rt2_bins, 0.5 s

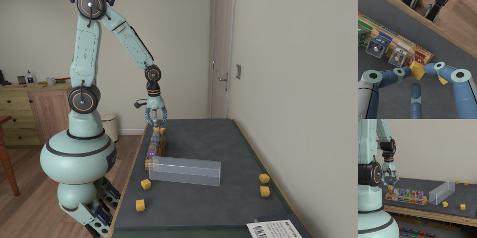R 276 66 113, 1 4 -100, 0 100 4, 29, tips 0 -20 143, 23 9 145, -21 9 145. Base. Camera 392 -961 529, 0 93 -36, 100 0 -2

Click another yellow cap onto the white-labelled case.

0 138 185 148 125 130 77 185 128 123 130 130 131 129 126 131 129 128 128 128
